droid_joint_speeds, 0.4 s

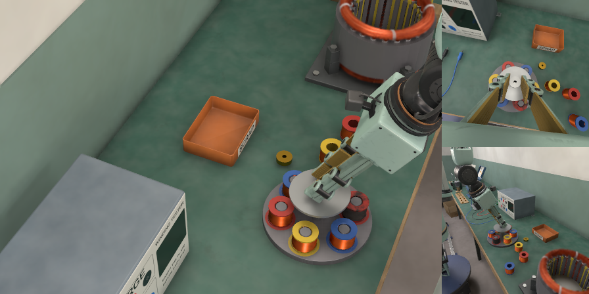R joints -35 40 141 124 28 -2, 424 440 112, -2 46 -89, 100 5 0, 33. Torso joints 146. Camera -368 261 1066, 61 29 -74, 42 -91 -1

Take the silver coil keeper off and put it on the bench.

[-0.31, -0.07, -0.15, -0.08, -0.13, 0.41, 0.87, 0.000]
